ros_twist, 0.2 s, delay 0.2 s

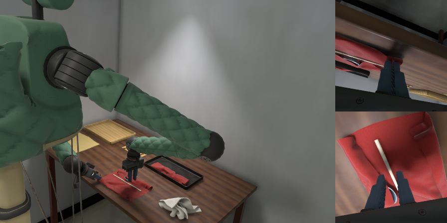R 464 -118 52, 0 0 -100, -100 10 0, 20. L 351 34 32, 73 1 -68, -11 99 -10, 2. Base. Camera -443 -1088 957, 71 60 -35, 67 -74 9

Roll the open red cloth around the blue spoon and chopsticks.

right_twist: {linear: {x: -0.030, y: -0.027, z: 0.021}, angular: {x: 0.00, y: 0.00, z: -0.62}}
right_gripper: {position: 0.020}
left_twist: {linear: {x: 0.000, y: 0.000, z: 0.000}, angular: {x: 0.00, y: 0.00, z: 0.00}}
left_gripper: {position: 0.003}
cmd_vel: {linear: {x: 0.000, y: 0.000}, angular: {z: 0.00}}
